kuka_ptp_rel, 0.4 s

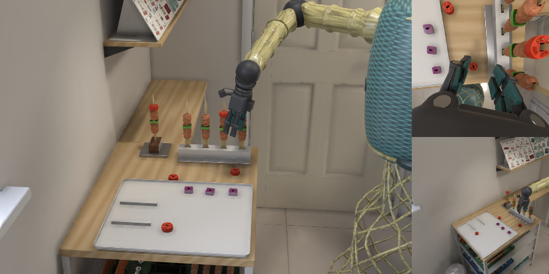R joints 88 43 76 121 67 78 95, 646 -107 185, 22 -5 -97, -21 -98 1, 50. Torso joints 818. Base. Camera 286 1757 1049, 22 -88 -43, -97 -24 0

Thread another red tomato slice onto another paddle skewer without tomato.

PTP_REL {A1 -5.53, A2 -2.87, A3 -1.56, A4 -7.21, A5 5.61, A6 -4.64, A7 -5.75}
SET_torso({t1 -1.3})
